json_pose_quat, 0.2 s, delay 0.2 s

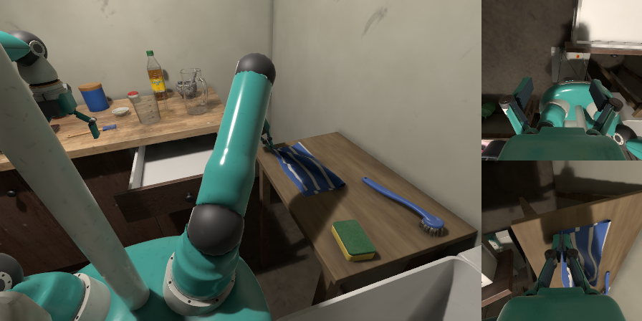R 507 -493 883, -3 -43 -90, -6 -90 43, 2. L 423 125 1082, 0 0 -100, 0 -100 0, 96. Camera -231 -185 1367, 80 -19 -57, -27 -96 -6
{"right": {"position": [0.507, -0.493, 0.883], "rotation": [0.222, 0.974, -0.034, -0.007], "gripper": 0.002}, "left": {"position": [0.423, 0.125, 1.082], "rotation": [0.000, 1.000, 0.000, -0.001], "gripper": 0.096}}

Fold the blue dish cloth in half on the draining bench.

{"right": {"position": [0.507, -0.493, 0.887], "gripper": 0.020}}
